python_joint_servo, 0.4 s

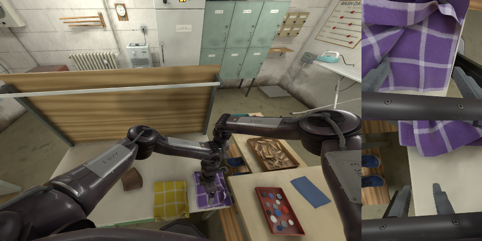R joints 91 18 -128 75 -54 11 -46, 534 -136 886, 0 0 -100, -27 96 0, 36. L joints 68 -6 -109 67 -66 1 89, 347 -97 829, -24 -8 -97, -93 -27 25, 106. Torso joints 837. Base. Head 9 45. Camera 135 11 1551, 70 11 -70, 15 -99 0
right.servo_j([1.595, 0.309, -2.233, 1.301, -0.939, 0.187, -0.804])
right.gripper.move(0.036)
left.servo_j([1.190, -0.097, -1.903, 1.171, -1.149, 0.011, 1.560])
left.gripper.move(0.106)
torso.move(0.837)
base.move(0.000, 0.000, 0.000)
head.move(0.149, 0.779)

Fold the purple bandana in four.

right.servo_j([1.595, 0.309, -2.233, 1.301, -0.940, 0.187, -0.804])
left.servo_j([1.187, -0.097, -1.906, 1.135, -1.149, 0.039, 1.530])
left.gripper.move(0.107)
